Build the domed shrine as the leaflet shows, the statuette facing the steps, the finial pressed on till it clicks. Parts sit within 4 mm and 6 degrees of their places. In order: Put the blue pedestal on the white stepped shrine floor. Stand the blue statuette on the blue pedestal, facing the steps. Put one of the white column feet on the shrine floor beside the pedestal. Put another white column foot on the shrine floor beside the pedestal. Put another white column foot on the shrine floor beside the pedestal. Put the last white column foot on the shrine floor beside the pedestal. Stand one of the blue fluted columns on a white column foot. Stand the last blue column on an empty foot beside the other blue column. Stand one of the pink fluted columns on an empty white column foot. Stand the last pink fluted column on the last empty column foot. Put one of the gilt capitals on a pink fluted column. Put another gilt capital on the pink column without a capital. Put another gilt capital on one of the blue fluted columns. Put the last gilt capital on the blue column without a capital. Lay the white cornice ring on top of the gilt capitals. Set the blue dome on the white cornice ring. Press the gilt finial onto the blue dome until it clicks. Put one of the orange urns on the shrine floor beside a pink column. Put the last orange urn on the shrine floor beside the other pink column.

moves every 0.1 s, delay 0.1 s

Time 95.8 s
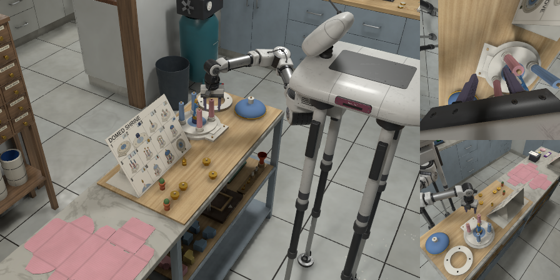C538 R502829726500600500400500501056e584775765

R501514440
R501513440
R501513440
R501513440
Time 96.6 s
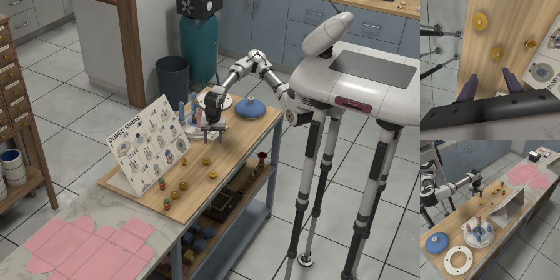C538 R503840675500600500400500501056e552774752

R500515448
R501516457
R500516473
R500516487
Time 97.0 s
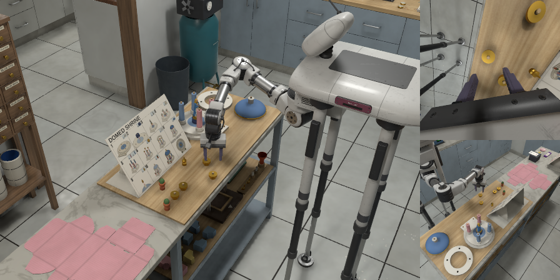C538 R504847653500600500400500501056e535776738

R500510497
hold
R500500500
hold
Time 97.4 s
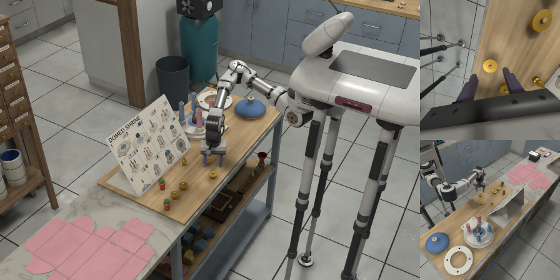C538 R504851650500600500400500501056e532778735

hold
hold
R500514500
R500527500
R500533499
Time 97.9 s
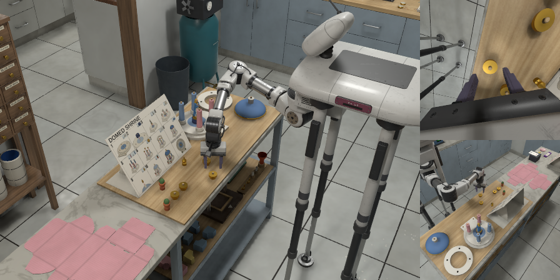C538 R504855650500600500400500501056e532779735

R500531500500500500460
R501521500500500500460
R500510500500500500460
R500503500500500500460
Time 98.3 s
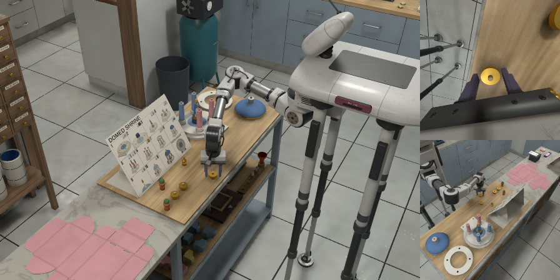C538 R504866649500600500400500501043e530785734

R500501500500500500461
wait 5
R500491504
R500480511
R500472528
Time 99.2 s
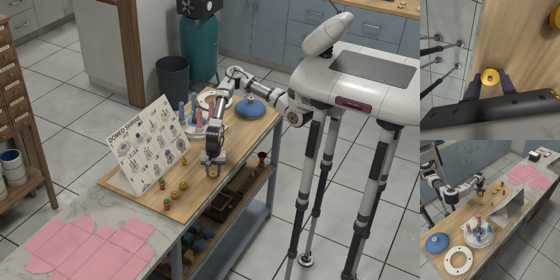C538 R504865650500600500400500501038e530785735

R500471544
R500472553
R499473554
R499474555
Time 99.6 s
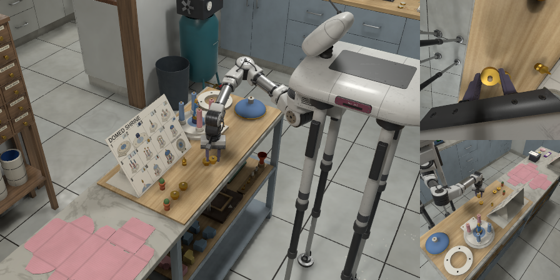C538 R504853666500600499400500501038e543778747

R499474555
R500475556
R499475555
R499475556
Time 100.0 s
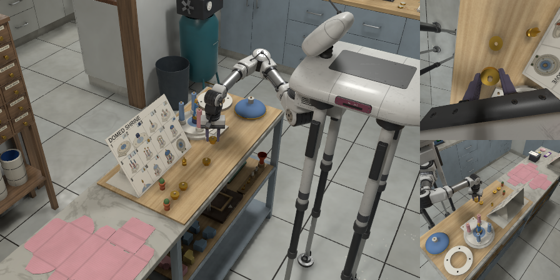C538 R503842690500600499400500501038e563774758

R499475555
R499475555
R499475556
R499475556
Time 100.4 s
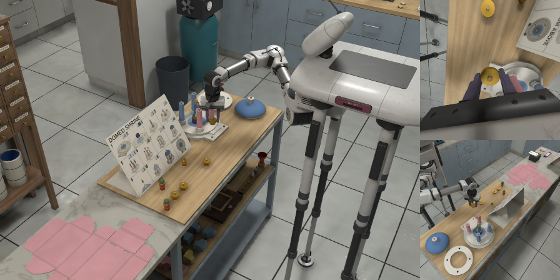C538 R503831713500600499400500501038e579772763

R499474555
R499475555
R499477554
R499482549
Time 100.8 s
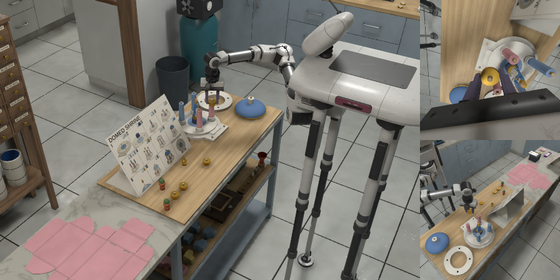C538 R502820737500600499400500501038e588771765

R499488541
R499499526
R500509512
R500509504
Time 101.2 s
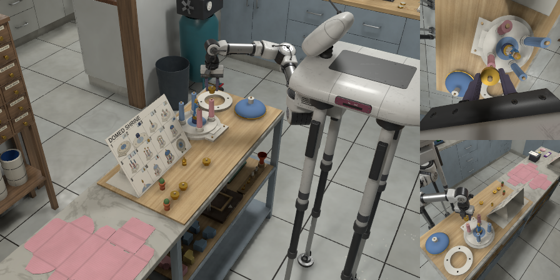C538 R502815754500600499400500501038e591770765

hold
hold
hold
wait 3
R499500499
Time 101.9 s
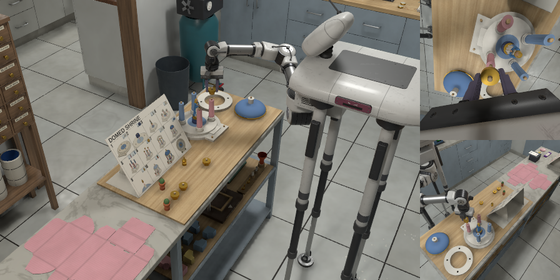C538 R502817755500600500400500501038e591772765

hold
hold
hold
R500510500
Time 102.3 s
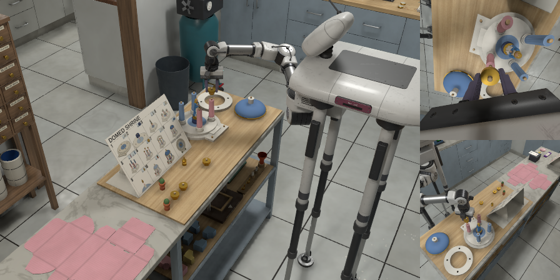C538 R502817755500600500400500501038e591772765

R499519500
R499521500
R499516500500500501500
R500513500
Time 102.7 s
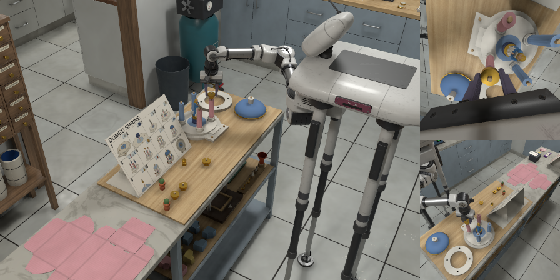C538 R501824755500600500400500501038e591774766

R500510500
R500506500
hold
hold
R500502500500500500518
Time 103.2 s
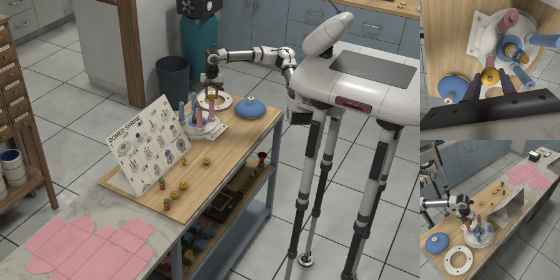C538 R502827755500600500400500501038e591776766

hold
hold
hold
hold
hold
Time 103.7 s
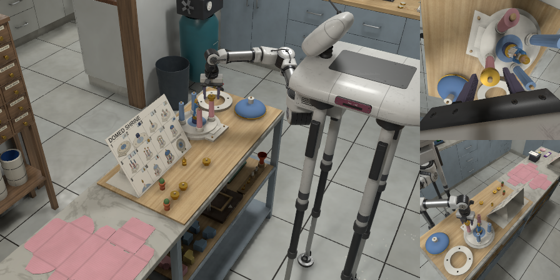C538 R502828755500600500400500501056e591776767

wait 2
R499488497
R499477491
R498476474
R497482457
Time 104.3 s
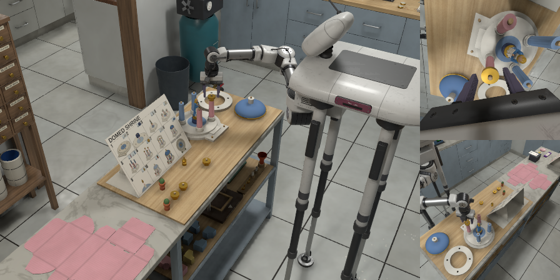C538 R501823753500600500400500501056e591774766

R496491445
R496499440
R497507439
R496512439
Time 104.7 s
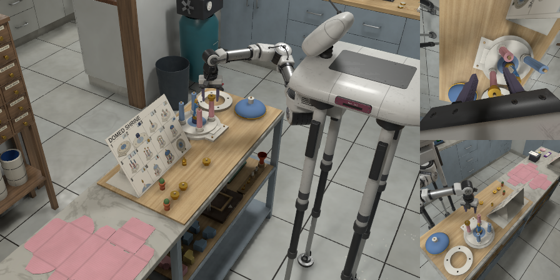C538 R500818732500600500400500501056e585769764

R496517441
R496522442
R496527444
R496530446
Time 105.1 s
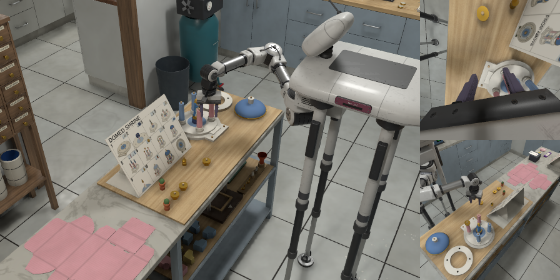C538 R498825707500600500400500501056e572768760

R496532448
R497533450
R497533455
R498530463
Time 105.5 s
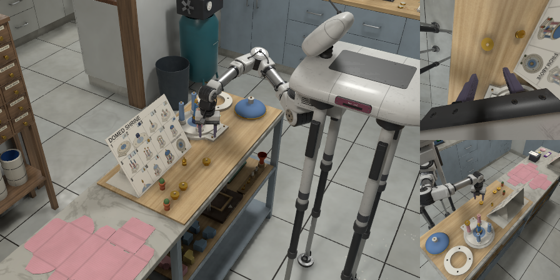C538 R497839684500600500400500501056e555771753

R499526477
R499520489
R499512497
hold
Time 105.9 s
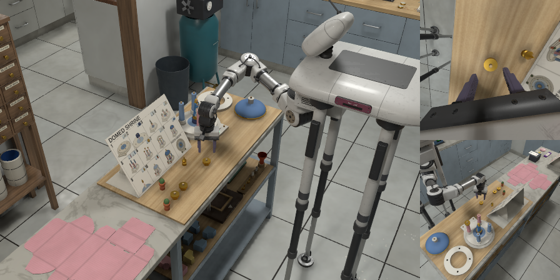C538 R496850673500600500400500501056e546776748

hold
hold
hold
R500513500
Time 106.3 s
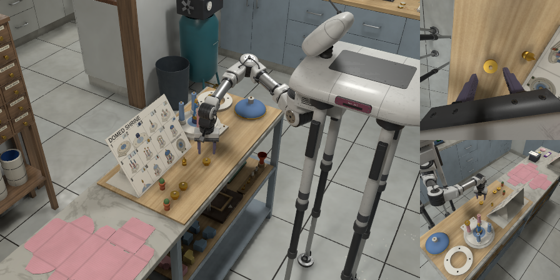C538 R496851673499600500400499501056e546776748

R500526501
R500533501
R499530500500500499460
R500520500500500500460
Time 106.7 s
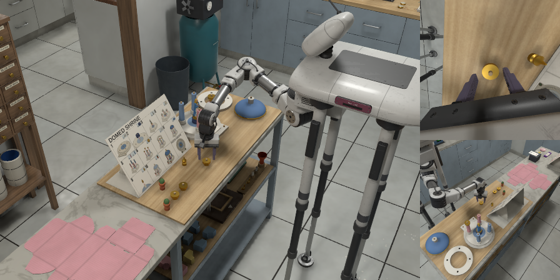C538 R496862673500600500400500501056e544781748

R500510500500500500460
R501503500500500500460
R500501500500500500461
hold
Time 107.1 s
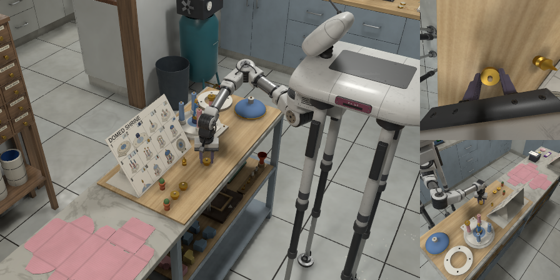C538 R496866673500600500400500501038e543784748

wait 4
R499489504
R498476509
R497465523
R495461536
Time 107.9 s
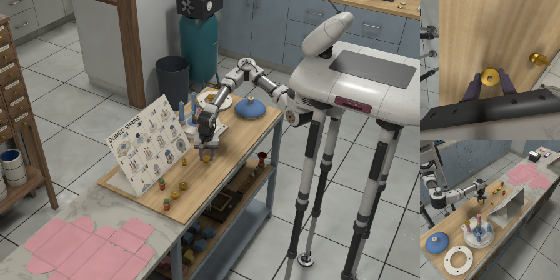C538 R496861675500600500400500501038e545781749

R493460544
R492461545
R492462546
R493462546
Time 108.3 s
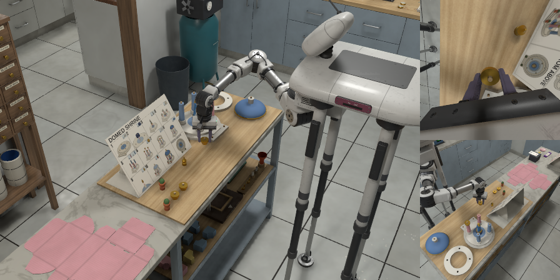C538 R493844692500600500400500501038e557774755

R493462546
R492462546
R492463547
R493464546
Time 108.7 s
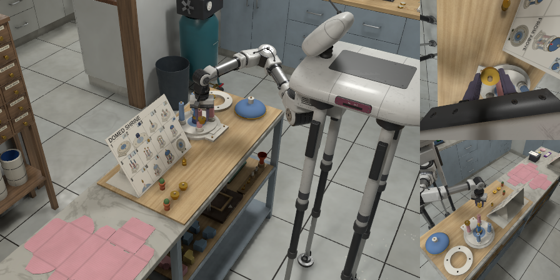C538 R490828712500600500400500501038e568769758

R493470541
R494478534
R496494522
R498506510
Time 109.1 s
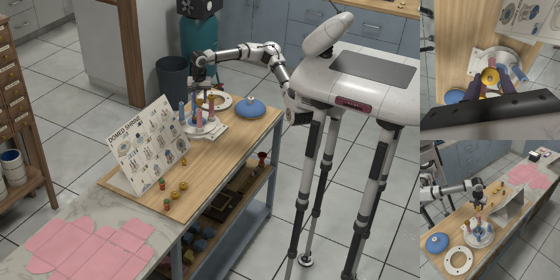C538 R487815729500600500400500501038e572766759

R499508503
hold
hold
hold
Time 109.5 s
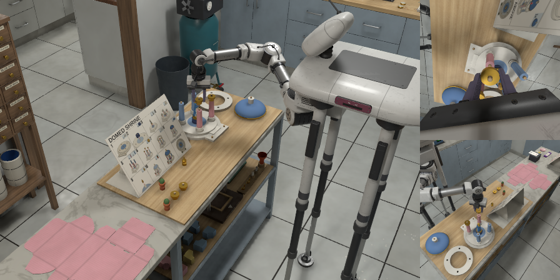C538 R486817732500600500400500501038e572767759

hold
R501510500
R501520499
R500521500
R500516500
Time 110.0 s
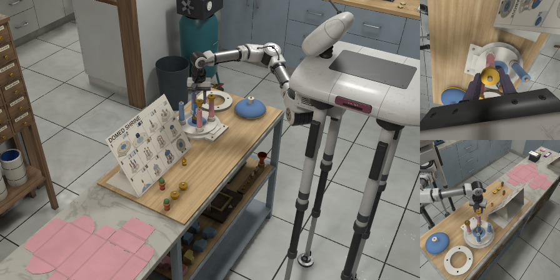C538 R487821732500600500400500501038e573768760

R500513500
R500510500
R500506500
hold
